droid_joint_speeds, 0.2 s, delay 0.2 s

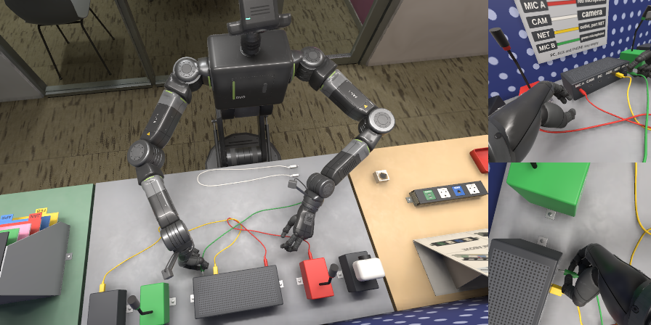R joints 74 35 -61 63 -112 78 -50, 669 -243 852, 38 67 -64, -6 -67 -74, 1, tips 18 35 106, 19 57 107, 6 45 62, -10 43 56, -22 42 50. L joints 84 39 -93 95 -138 29 -101, 604 46 891, 15 -53 -84, -95 15 -27, 23, tips 17 -47 122, 21 -85 126, 3 -85 125, -9 -33 67, -19 -34 60. Torso joints 245. Base. Camera 768 -137 1851, -44 8 -90, 14 99 2

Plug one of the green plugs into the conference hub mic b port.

[0.04, -0.07, 0.00, -0.15, 0.00, -0.02, -0.08, 1.00, 0.000, 0.000, 0.000, 0.000, 0.000, 0.000, 0.000, 0.000, 0.000, 0.000, 0.000, 0.000, 0.000, 0.000, 0.000, 0.00, 0.00, 0.00, -0.01, 0.00, 0.00, 0.00, 0.76, 0.000, 0.000, 0.000, 0.000, 0.000, 0.000, 0.000, 0.000, 0.000, 0.000, 0.000, 0.000, 0.000, 0.000, 0.000, 0.000, 0.000, 0.000, 0.00]
